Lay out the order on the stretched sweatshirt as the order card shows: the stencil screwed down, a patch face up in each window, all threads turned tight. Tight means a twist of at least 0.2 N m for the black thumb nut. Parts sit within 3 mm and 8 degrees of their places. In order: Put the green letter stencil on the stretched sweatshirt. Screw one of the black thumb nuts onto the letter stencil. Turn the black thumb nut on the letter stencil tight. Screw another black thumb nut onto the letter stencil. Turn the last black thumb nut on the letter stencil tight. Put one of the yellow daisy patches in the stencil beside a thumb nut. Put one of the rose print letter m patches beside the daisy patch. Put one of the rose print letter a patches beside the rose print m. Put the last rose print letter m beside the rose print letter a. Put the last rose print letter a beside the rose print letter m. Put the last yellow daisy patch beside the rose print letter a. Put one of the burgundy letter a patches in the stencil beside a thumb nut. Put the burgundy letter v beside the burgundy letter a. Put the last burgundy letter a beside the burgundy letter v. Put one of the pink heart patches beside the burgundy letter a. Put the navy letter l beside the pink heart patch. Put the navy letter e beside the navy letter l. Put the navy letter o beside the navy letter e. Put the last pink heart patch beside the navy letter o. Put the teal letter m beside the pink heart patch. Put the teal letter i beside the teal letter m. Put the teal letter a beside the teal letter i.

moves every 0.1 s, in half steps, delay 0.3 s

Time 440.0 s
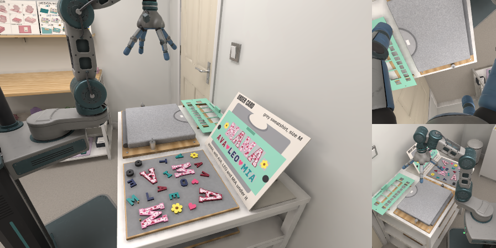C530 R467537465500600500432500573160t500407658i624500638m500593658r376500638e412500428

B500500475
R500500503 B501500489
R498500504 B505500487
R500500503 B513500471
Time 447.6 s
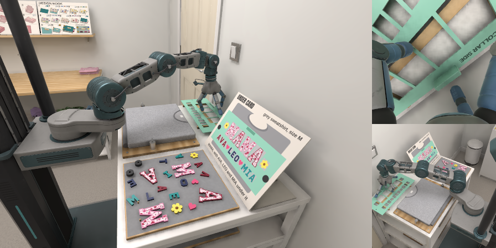C530 R541616507512599504595488528095t500443657i625500638m500557658r376500638e476547460

R478500493
R471500491
R465500488
R467500490m500498500e484486479
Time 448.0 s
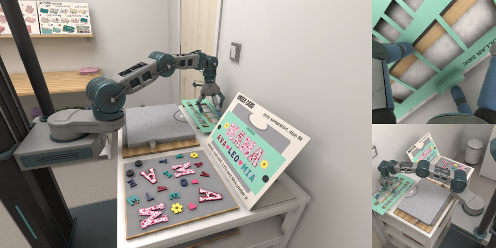C530 R539618507512599504595488528096t500443657i625500638m500558658r376500638e476547459

R474502492e488494484
R485500495
R501500501
R518500505m500498500
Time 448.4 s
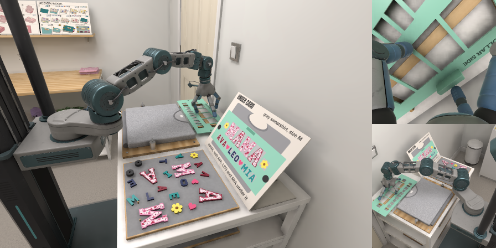C530 R532618505512599504595487528096t500443657i625500638m500558658r376500638e472543455

R533502510
R540502512
R536500513m500501500
R528500510
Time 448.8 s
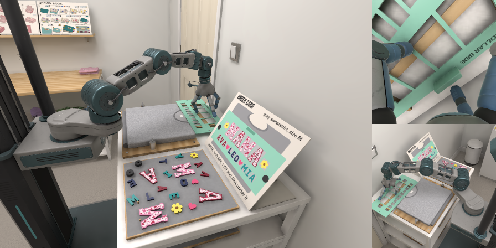C530 R533618505512599504595488528095t500443657i625500638m500557658r376500638e472543454

R517500504
hold
hold
hold
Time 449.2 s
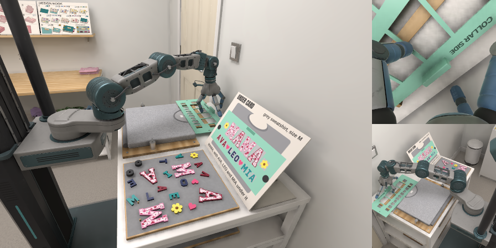C530 R540618507511599504595488528096t500443657i625500638m500557658r376500638e476548460

Rt500512500m500488500
hold
R501500501t500512500m500488500
Rt500512500m500487500
Rt500512500m500487500
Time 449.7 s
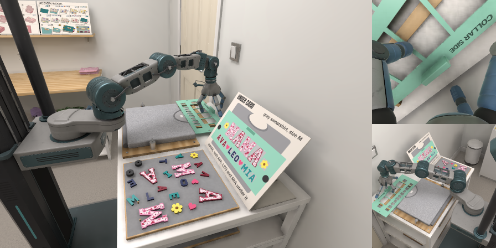C530 R541618507512599504595488528091t500445657i625500638m500555658r376500638e477548460

Rt500512500m500487500
Rt500512500m500487500
hold
Rt500506498i498500501m500490497r502500502
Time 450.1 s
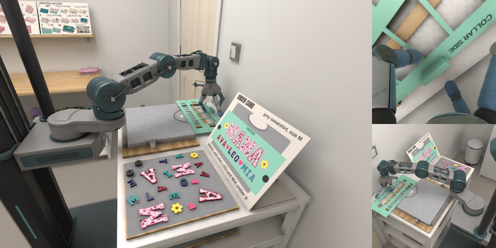C530 R541618507512599504595488528058t500462657i625500638m500539658r376500638e477548460

Rt500504500i499500500m500495500r501500500
Rt500506498i498500502m500490496r502500502
Rt500502501i501500499m500499501r499500499
Rt500504498i499500501m500493497r501500501
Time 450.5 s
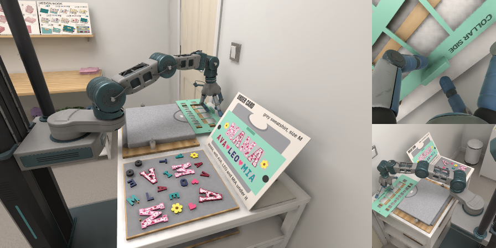C530 R541618507512599504595488528033t500474657i624500638m500526657r376500638e477548460

Rt500498501i501500499m500503502r499500499
R500502500
R500506500
R500508500
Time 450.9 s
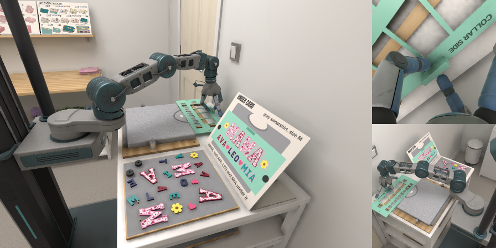C530 R541618507512599504595488528022t500479656i623500639m500520656r377500639e477548460

hold
hold
Rt500504500m500495500
hold
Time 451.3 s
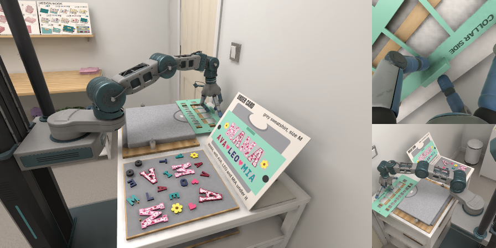C530 R541619507512599504595488528027t500477657i624500638m500522657r376500638e477549460

Rt500504500m500495500
Rt500504501m500495500
Rt500504501m500495500
Rt500504500m500499500
Rt500506500
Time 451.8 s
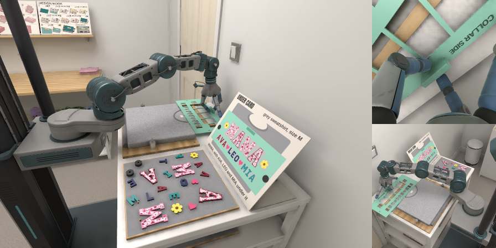C530 R541619507512599504595488528018t500481657i624500638m500518658r376500638e477549460

Rt500505500
Rt500503500
R500500500t500506496i498500502m500486494r502500502
Rt500513491i494500505m500475485r507500506
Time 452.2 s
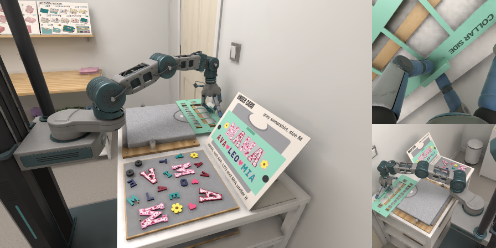C530 R541619507512599504595488528011t500486658i624500638m500516658r376500638e477549460

Rt500518487i493500506m500467478
Ri493500505m500470480r507500505
Rt500518489i493500505r507500505
Ri493500505r507500505
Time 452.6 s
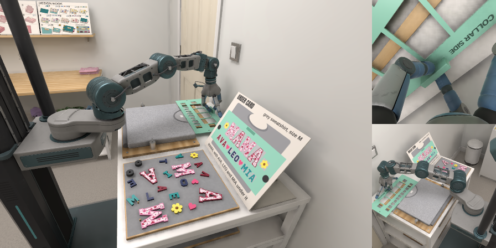C530 R541619507512599504595488528007t500489657i622500640m500515657r378500640e477549460

R500494500i493500505r507500505
R500488500i493500505r507500505
R500476500i493500504r507500504
R499466499i493500504r507500504
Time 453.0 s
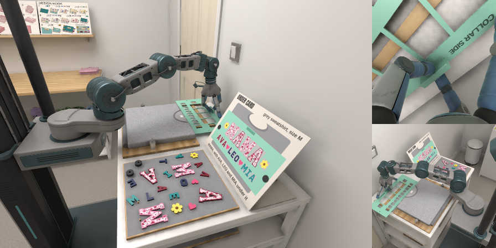C530 R541619507512599504595488528006t500489656i614500646m500514657r387500647e477549460

R499456499i492500504r507500504
R499448499r507500504
R496442498t500519488i494500503m500473482
R493440498
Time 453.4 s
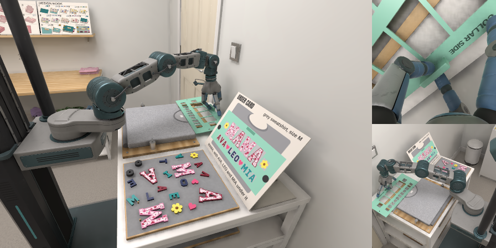C530 R541615507512599504595487528006t500488657i605500652m500513657r395500652e476546460

R492442497
R490446498m500476484
R489452497
R489462497
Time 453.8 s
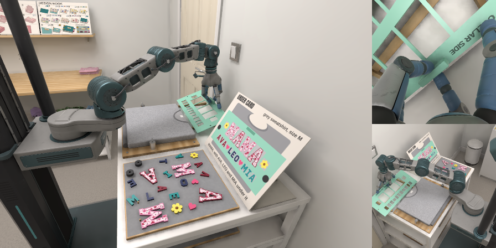C530 R540605507512599504595487528006t500487657i599500655m500511655r401500656e475541461

R490474495
R493484498
hold
R499498499499500501500t500521486m500476485
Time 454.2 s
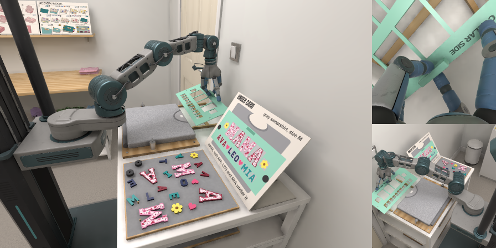C530 R538593506512599504595487528005t500487657i597500656m500511655r402500656e472536462

hold
hold
hold
Rm500477486
